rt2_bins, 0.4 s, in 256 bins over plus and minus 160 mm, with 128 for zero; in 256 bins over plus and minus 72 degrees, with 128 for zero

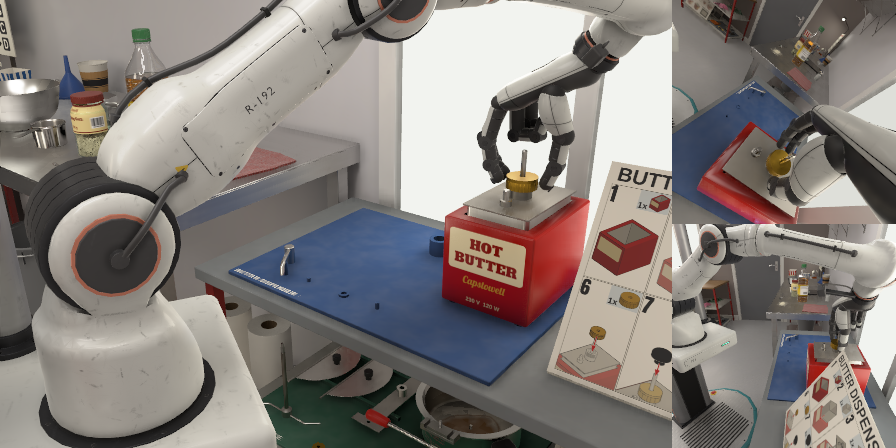R 679 220 214, 1 1 -100, -50 87 1, 54, tips 21 29 177, 34 104 178, 9 105 178, -14 57 93, -31 55 85. Base. Camera 69 -598 552, 32 86 -39, 94 -35 -3

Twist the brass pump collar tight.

0 128 128 128 128 128 128 184 128 134 128 128 121 128 128 121 128 128 128 128 128 128 128 128 128 128
